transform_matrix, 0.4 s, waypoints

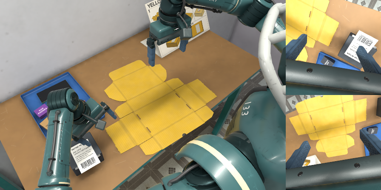R 413 54 408, 0 0 -100, 0 100 0, 110. L 401 323 225, -3 -33 -94, -18 93 -32, 110. Base. Camera 3 415 879, 52 -34 -78, -55 -83 -1
right matrix: -1.000 0.000 0.000 0.413 0.000 1.000 0.000 0.054 0.000 0.000 -1.000 0.408; gripper: 0.110
left matrix: -0.983 -0.181 -0.027 0.401 -0.162 0.930 -0.330 0.323 0.085 -0.320 -0.944 0.225; gripper: 0.110
base: 0.000 0.000 0.000

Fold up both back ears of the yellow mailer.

left matrix: -1.000 -0.008 -0.024 0.476 -0.006 0.997 -0.072 0.178 0.024 -0.072 -0.997 0.200
